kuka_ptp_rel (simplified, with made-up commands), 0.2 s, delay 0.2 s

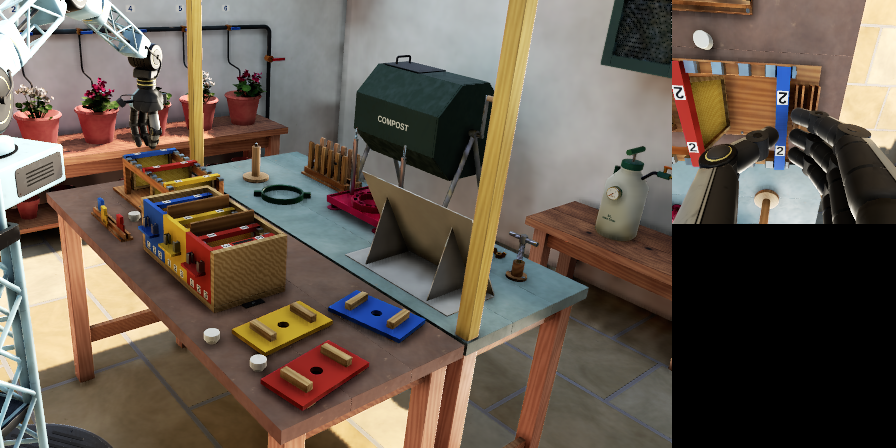R joints -15 66 -17 59 19 57 -55, 931 111 186, 1 0 -100, 61 80 0, 13, tips 0 -19 176, 30 17 178, 0 17 178, -30 17 178. Torso joints 616. Base. Camera -967 -970 832, 90 20 -40, 25 -97 7

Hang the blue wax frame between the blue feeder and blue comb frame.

PTP_REL {A1 0.01, A2 0.36, A3 0.08, A4 -0.16, A5 -0.01, A6 -0.19, A7 0.07}
GRIP(13.5)
